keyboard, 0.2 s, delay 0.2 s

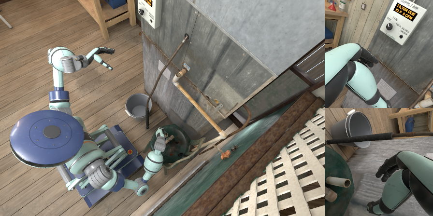R 121 1323 331, 61 75 26, -54 15 83, 55, tips 15 14 124, 23 84 126, 6 83 125, -10 40 65. L -219 786 609, 86 51 3, 3 1 -100, 96, tips 15 12 123, 21 -106 124, 4 -106 125, -13 -107 122. Camera 1973, 7 92 39, 100 -7 0

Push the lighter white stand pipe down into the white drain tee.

R> a2 f18 w8 i1 e6 j4
